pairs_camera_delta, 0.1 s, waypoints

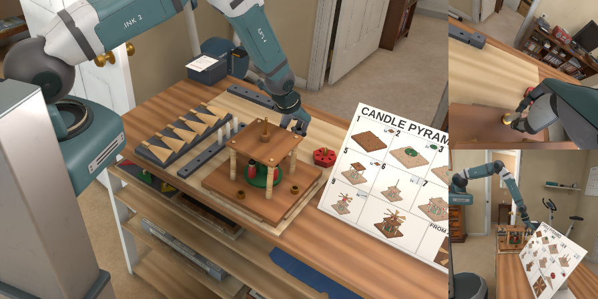R 187 -29 1219, -22 79 58, 89 -8 45, 6, tips 13 25 126, 20 48 121, 6 44 74. Base. Camera 843, -1 -78 -63

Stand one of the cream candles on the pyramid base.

position x=+0 y=+1 z=+0 rotation rx=+0.0 ry=+0.0 rz=+0.0 grip=-6 thumb thumb_x=+2 thumb_y=+8 thumb_z=-1 index index_x=+0 index_y=-6 index_z=-3 middle middle_x=+0 middle_y=+0 middle_z=-1 | base forward=+0 left=+0 turn_left=+0.0
